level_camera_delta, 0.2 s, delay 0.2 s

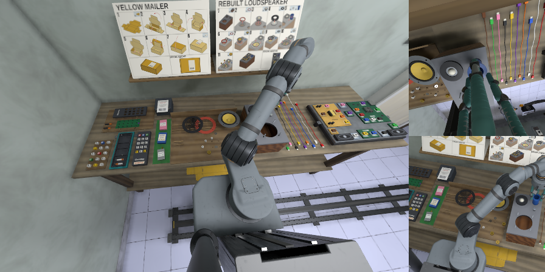R 407 592 616, 0 100 2, 81 -1 58, 50. Base. Camera 1612, 0 85 53, 100 0 0

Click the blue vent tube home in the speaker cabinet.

R500511500500500500491 B500500500
